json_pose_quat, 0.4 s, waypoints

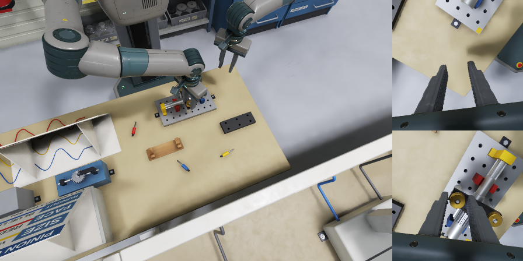R 538 54 98, 0 0 -100, -94 -34 0, 35. L 458 256 148, 0 0 -100, -77 -64 0, 36. Camera 960 -148 942, -32 20 -93, 40 92 6
{"right": {"position": [0.538, 0.054, 0.098], "rotation": [0.000, -0.819, 0.574, 0.000], "gripper": 0.035}, "left": {"position": [0.458, 0.256, 0.148], "rotation": [0.001, -0.905, 0.425, 0.001], "gripper": 0.036}}

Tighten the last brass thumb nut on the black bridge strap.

{"right": {"position": [0.538, 0.055, 0.098], "rotation": [0.000, -0.997, 0.082, 0.000]}, "left": {"position": [0.458, 0.257, 0.148], "rotation": [0.001, -0.904, 0.428, 0.000]}}
